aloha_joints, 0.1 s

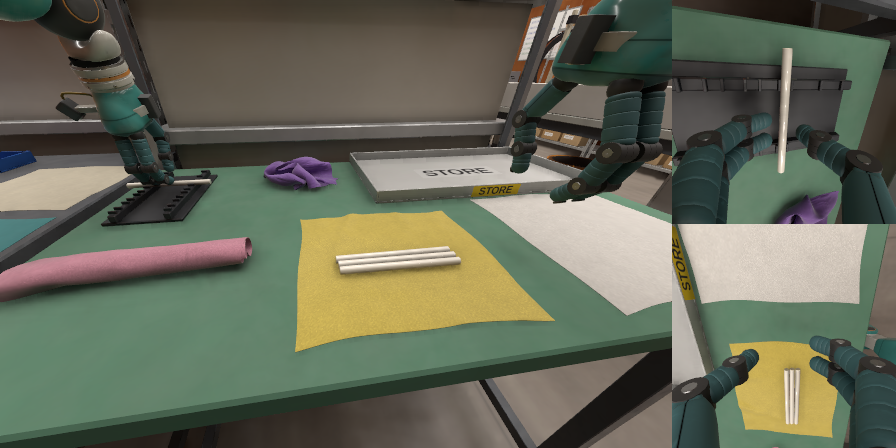R joints 103 82 -98 118 96 -69 -126, 418 -283 109, 9 0 -100, -100 -1 -9, 50, tips 0 -34 145, 12 33 147, -12 34 147. L joints 89 44 -84 54 -91 64 30, 674 240 51, 30 0 -95, 95 -1 30, 23, tips 0 20 145, 12 -20 146, -12 -19 147. Torso joints 483. Base. Head -9 31. Camera 197 -13 201, 84 -13 -52, -15 -99 0
[1.558, 0.771, -1.461, 0.949, -1.592, 1.115, 0.527, 0.18, 0.000, 0.020, 0.145, 0.012, -0.020, 0.146, -0.012, -0.019, 0.147, 1.799, 1.439, -1.715, 2.059, 1.678, -1.202, -2.201, 0.40, 0.000, -0.034, 0.145, 0.012, 0.033, 0.147, -0.012, 0.034, 0.147, 0.483, 0.000, 0.000, 0.000, -0.149, 0.549]

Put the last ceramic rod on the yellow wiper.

[1.554, 0.767, -1.462, 0.944, -1.594, 1.110, 0.525, 0.19, 0.000, 0.020, 0.145, 0.012, -0.020, 0.147, -0.012, -0.020, 0.147, 1.799, 1.439, -1.715, 2.059, 1.678, -1.202, -2.202, 0.40, 0.000, -0.034, 0.145, 0.012, 0.033, 0.147, -0.012, 0.034, 0.146, 0.483, 0.000, 0.000, 0.000, -0.149, 0.548]
